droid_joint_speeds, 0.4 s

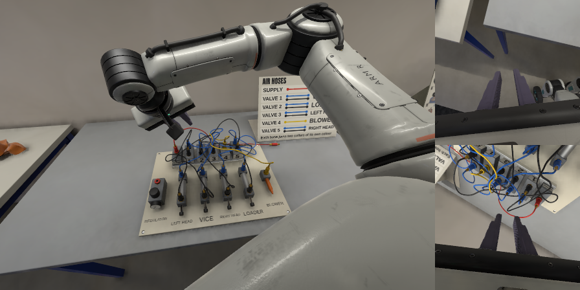R joints 109 20 -100 103 73 -101 83, 529 -137 223, 49 -38 -78, 17 92 -35, 27. L joints 68 130 -61 136 105 -68 -171, 268 460 195, 34 0 -94, 0 -100 0, 27. Torso joints 338. Base. Head -30 45. Camera 141 -40 509, 61 -35 -71, -50 -87 0

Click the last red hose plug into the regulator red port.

[0.45, 0.36, -0.39, -0.08, 0.53, -0.03, -1.35, 0.79, 0.00, 0.00, -0.01, 0.00, -0.01, 0.00, 0.00, 0.79, 0.001, 0.000, 0.000, 0.000, 0.00, 0.00]
